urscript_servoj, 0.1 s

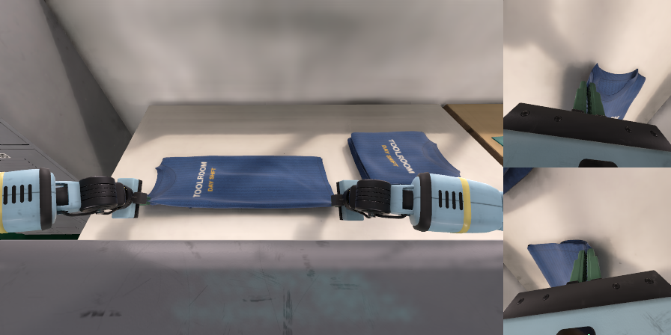R joints 74 60 -103 119 -145 60 169, 401 -280 846, 41 0 -91, -91 1 -41, 4. L joints 90 66 -123 115 -141 46 -15, 406 355 848, 41 0 -91, 91 1 41, 4. Torso joints 514. Base. Head 0 52. Camera 92 0 1432, 62 0 -79, 0 -100 0
servoj([1.2907, 1.0394, -1.8055, 2.0717, -2.5392, 1.0445, 2.9517]) # right
rq_move(246) # right
servoj([1.5795, 1.1599, -2.1393, 2.0044, -2.4588, 0.7993, -0.2620]) # left
rq_move(245) # left
set_torso([0.514])
set_base([0.000, 0.000, 0.0000])
set_head([-0.0004, 0.9077])

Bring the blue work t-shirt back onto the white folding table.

servoj([1.1657, 1.0619, -1.7396, 2.1054, -2.6604, 1.0568, 2.9875]) # right
rq_move(248) # right
servoj([1.5173, 1.1810, -2.1378, 2.0356, -2.5918, 0.7939, -0.1745]) # left
rq_move(255) # left
